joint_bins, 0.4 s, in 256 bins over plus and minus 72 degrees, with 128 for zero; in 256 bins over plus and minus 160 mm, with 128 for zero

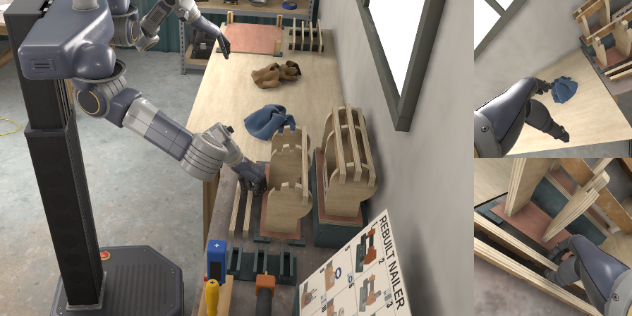R joints 29 70 -119 95 26 -68 104, 485 -101 810, -1 0 -100, 98 -19 -1, 18, tips 15 29 125, 23 63 126, 6 61 125, -10 40 66, -22 39 60. L joints -104 -66 130 131 69 -107 34, 372 287 1104, 0 0 -100, -100 0 0, 96, tips 15 12 123, 21 -106 124, 4 -106 125, -13 -107 122, -28 -104 102. Torso joints 612. Base. Camera 290 -1307 1816, 10 81 -58, 99 -10 3

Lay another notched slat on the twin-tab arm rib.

127 129 127 128 128 129 129 0 128 129 128 128 123 128 128 125 128 128 128 128 128 128 128 128 128 128 128 128 128 128 255 128 128 128 128 128 128 128 128 128 128 128 128 128 128 128 128 128 128 128
